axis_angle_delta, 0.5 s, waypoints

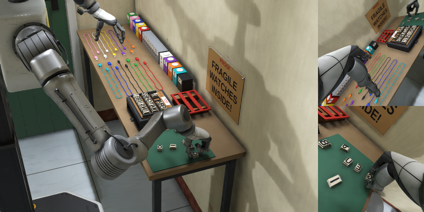R 587 -300 18, -7 -1 -100, 99 8 -7, 15, tips 15 28 134, 17 72 136, 7 47 80, -11 44 71. L 424 359 238, 0 0 -100, -91 42 0, 104, tips 9 10 133, 25 -112 135, 6 -113 135, -11 -113 131. Base. Camera 37 -1388 1048, 29 78 -56, 94 -34 0

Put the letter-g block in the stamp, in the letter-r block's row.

right position: -0.1 0.0 -0.1; rotation: -0.09 1.00 0.04 0.2; gripper: 0.0; thumb: 0.1 1.3 -0.3; index: 0.1 -1.2 -0.2; middle: 0.0 0.0 -0.3; ring: 0.0 0.0 -0.3
left position: 0.0 0.0 0.0; rotation: 0.98 0.21 -0.01 0.1
base: 0.0 0.0 0.0
